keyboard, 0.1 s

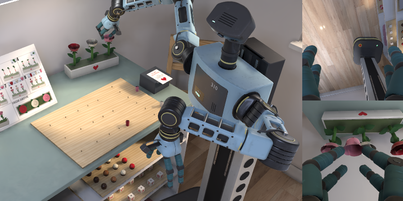R -157 971 1814, -30 87 39, -81 -1 -59, 27, tips 18 -20 132, 19 23 132, -19 20 131, -19 -17 131. L 113 902 847, 0 100 0, -49 0 87, 112, tips 19 66 131, 19 -66 131, -19 -66 131, -19 66 131. Base. Camera 2012, 5 61 79, 100 -8 0

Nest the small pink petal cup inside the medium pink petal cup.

R> d2 f1 w22 e4 x15
